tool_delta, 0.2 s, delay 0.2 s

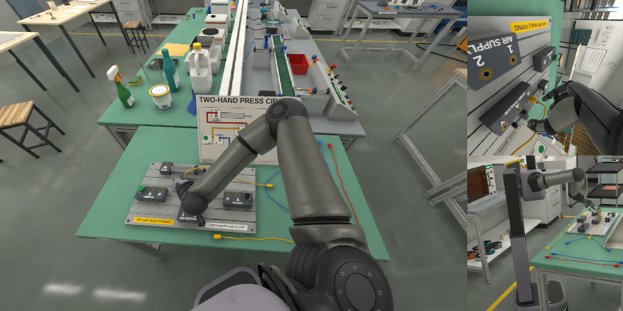R -159 565 314, 20 70 69, -98 10 19, 28, tips 13 12 104, 13 67 106, 6 37 62, -9 34 55. Base. Camera 670, 0 79 62, 100 0 0

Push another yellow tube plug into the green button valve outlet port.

R484449499526518522499t500499500m500500500r500500500 B500500500
